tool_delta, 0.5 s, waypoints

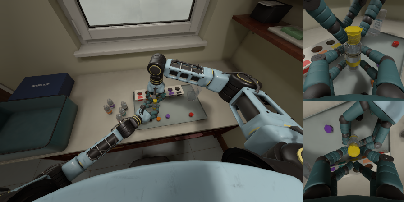R 23 475 339, 0 100 -1, -99 1 13, 19, tips 19 -17 131, 19 18 131, -19 6 128, -19 -6 128. L 19 532 317, 64 25 72, 75 -1 -66, 25, tips 18 20 130, 19 -21 131, -19 -22 131, -19 21 131. Base. Head -8 56. Camera 602, 0 83 56, 100 0 0

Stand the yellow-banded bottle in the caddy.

R502492501500500550485t500522491i500470484m500480488r500520488 L501500500500500500486t500485494i500525489m500525490r500475490 B500500500
